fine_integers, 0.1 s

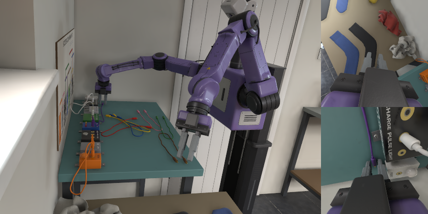R 588 -530 837, -3 -25 -97, 99 -14 0, 21. L 466 445 993, 34 42 -84, 77 -64 -1, 20. Base. Camera 777 1058 1349, -32 -90 -31, -95 30 11
58845,-53048,83722,22340,19411,-2790,2111,46624,44517,99305,-25331,-11856,-7455,2033,0,0,0

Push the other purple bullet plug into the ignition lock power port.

58840,-53050,83731,22342,19407,-2791,11,46624,44537,99294,-25332,-11857,-7453,2033,1,0,0
